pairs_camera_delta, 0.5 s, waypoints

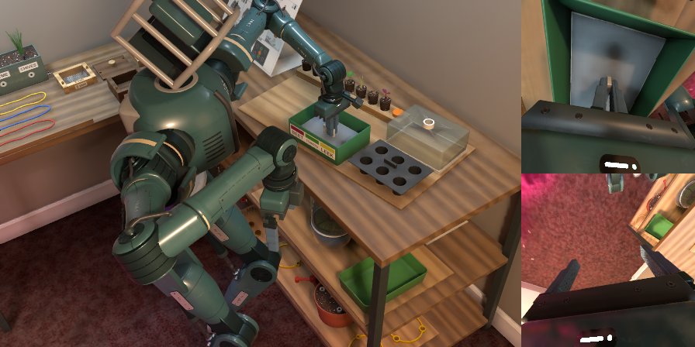R 44 104 1207, 7 74 67, 31 -66 69, 110. L 221 -134 1815, 7 74 67, -74 49 -46, 7. Base. Camera 1191, -7 -74 -67

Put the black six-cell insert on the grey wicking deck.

R: position x=+0 y=+0 z=+0 | L: position x=+0 y=-1 z=+0 grip=+17 | base forward=+0 left=+0 turn_left=+0.0
